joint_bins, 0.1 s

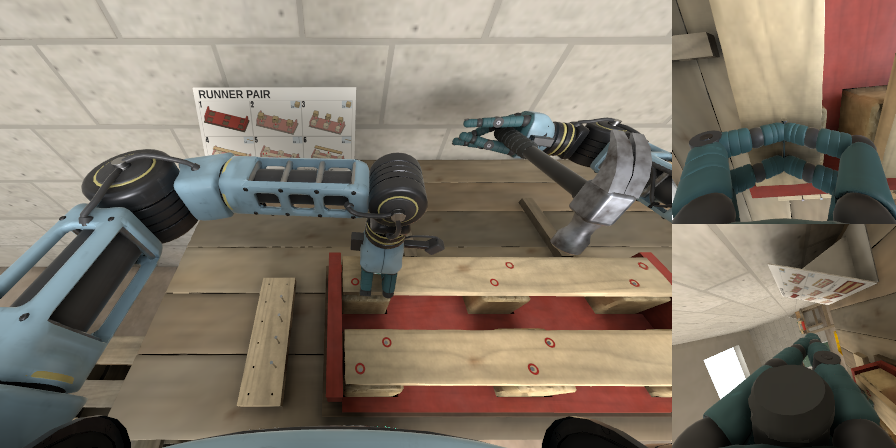R joints 87 61 -94 62 4 75 -78, 587 -273 236, 25 97 0, -31 8 -95, 0, tips 19 21 128, 19 30 141, -19 12 140, -19 -12 140. L joints 89 5 -88 101 -91 92 -90, 349 -74 71, 0 0 -100, -99 10 0, 0, tips 19 4 108, 19 -5 108, -19 -6 108, -19 6 108. Torso joints 609. Base. Head 0 50. Camera 131 -3 492, 63 0 -77, 0 -100 0

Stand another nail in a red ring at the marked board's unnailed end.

128 128 128 128 128 128 128 0 128 128 128 128 128 128 128 129 129 128 128 128 128 128 128 128 128 128 128 0 128 128 128 128 128 128 128 128 128 128 128 128 128 128 128 128 128 128
